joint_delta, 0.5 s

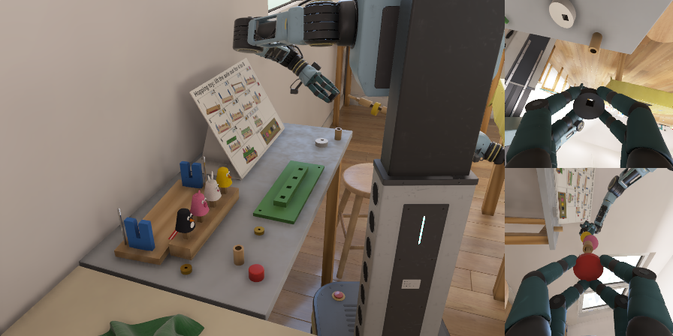R joints 29 64 -117 93 43 82 -18, 239 -182 90, 51 83 23, -17 -17 97, 28, tips 19 -23 130, 19 21 130, -19 5 130, -19 -4 131. L joints 74 49 -98 78 -39 78 -1, 426 149 155, -43 -71 -56, 90 -35 -25, 20, tips 19 18 130, 19 -19 130, -19 -20 130, -19 21 130. Torso joints 726. Base. Camera -1001 363 631, 88 4 -47, 3 -100 -3

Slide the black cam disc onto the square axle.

R499498500498500503500485t499533483i508452461m500457456r500544453 L424453560378652633407485t500490497i500516494m500518493r500482493 B500500500
